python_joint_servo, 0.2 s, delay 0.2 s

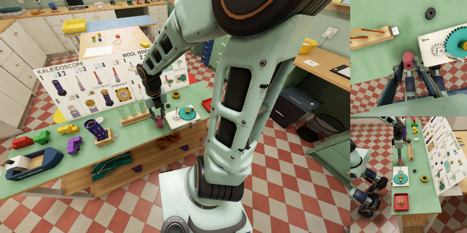R joints 17 14 41 124 -13 46 20, 381 131 844, 1 0 -100, 22 -97 0, 33. Torso joints 224. Camera -7 120 1352, 59 -12 -80, -20 -98 0
arm.servo_j([0.289, 0.240, 0.715, 2.166, -0.222, 0.799, 0.340])
arm.gripper.move(0.033)
torso.move(0.224)

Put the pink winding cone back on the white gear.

arm.servo_j([0.295, 0.229, 0.719, 2.161, -0.211, 0.811, 0.331])
arm.gripper.move(0.024)
